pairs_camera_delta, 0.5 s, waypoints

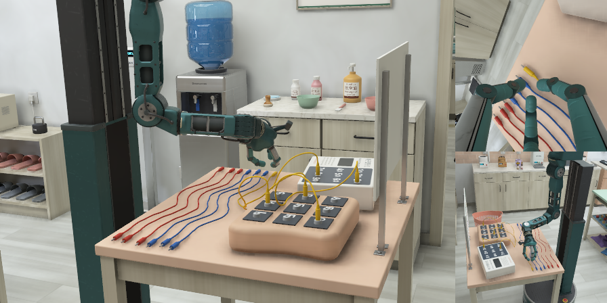R 129 29 1880, 27 65 71, -32 75 -58, 22, tips 0 -19 153, 16 9 152, -17 10 152. Base. Camera 552, -4 -97 -24

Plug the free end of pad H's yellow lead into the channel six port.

position x=+21 y=+27 z=+48 rotation rx=-0.1 ry=-0.1 rz=-0.1 grip=+1 thumb thumb_x=+0 thumb_y=+0 thumb_z=+0 index index_x=+1 index_y=+1 index_z=+0 middle middle_x=+0 middle_y=+0 middle_z=+0 | base forward=+0 left=+0 turn_left=+0.0
